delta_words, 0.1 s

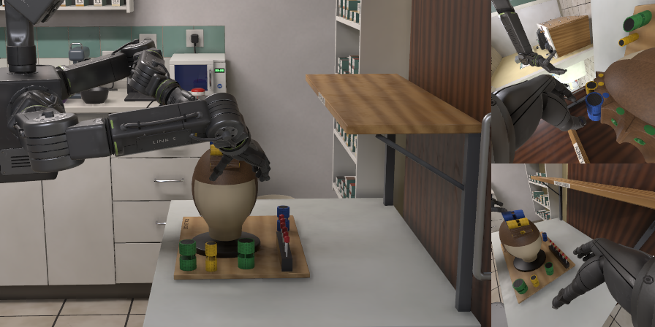R -21 386 1563, -31 82 49, 84 0 54, 81, tips 13 -10 103, 18 89 104, 3 90 105, -11 90 102, -24 88 86. L -79 344 1847, 89 44 7, -3 -10 99, 21, tips 13 -16 104, 13 -62 106, 6 -36 62, -8 -34 56, -18 -34 49. Camera 661, 0 23 97, 100 0 0

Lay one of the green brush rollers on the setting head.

R right 22 down 66 away 85 tipaway 6 ccw 11 tipleft 5 L right 0 open 1t500500500i500500500m500500500r500500500l500500500
